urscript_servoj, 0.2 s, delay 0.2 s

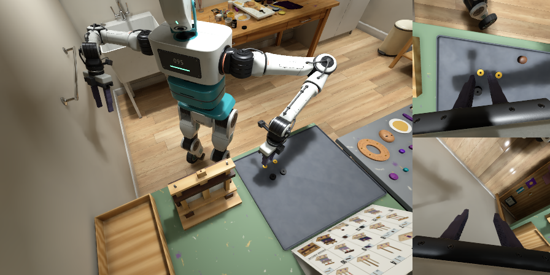R joints 94 86 -76 137 87 -89 51, 375 -330 266, 35 0 -94, 0 100 0, 66. L joints 98 117 -120 131 72 -75 85, 206 460 67, -1 0 -100, -93 37 0, 32. Torso joints 392. Base. Camera 715 474 906, -49 -33 -81, -47 88 -8
servoj([1.6340, 1.5029, -1.3316, 2.3882, 1.5207, -1.5512, 0.8833]) # right
rq_move(123) # right
servoj([1.7024, 2.0435, -2.0940, 2.2790, 1.2561, -1.3125, 1.4901]) # left
rq_move(191) # left
set_torso([0.392])
set_base([0.000, 0.000, 0.0000])

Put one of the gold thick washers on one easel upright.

servoj([1.6325, 1.5027, -1.3331, 2.3891, 1.5181, -1.5500, 0.8843]) # right
servoj([1.7012, 2.0347, -2.1146, 2.2719, 1.2427, -1.2943, 1.4964]) # left
set_base([0.000, 0.000, -0.0002])
